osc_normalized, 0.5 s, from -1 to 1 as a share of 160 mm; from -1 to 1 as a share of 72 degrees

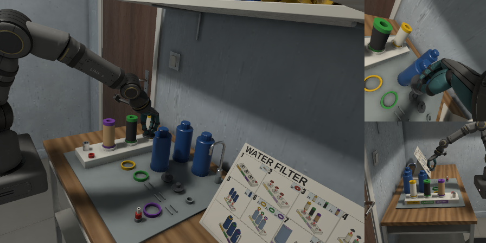R 519 -111 207, 1 0 -100, 98 19 1, 11, tips 13 27 104, 20 50 105, 5 52 105. Base. Camera 66 -805 608, 61 69 -39, 78 -62 12

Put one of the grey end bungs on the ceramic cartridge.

[-0.250, 0.701, 0.117, 0.003, -0.001, 0.197, 1.00, 0.000, 0.000, 0.000, 0.000, 0.000, 0.000, 0.000, 0.000, 0.000, 0.000, 0.000, 0.000]
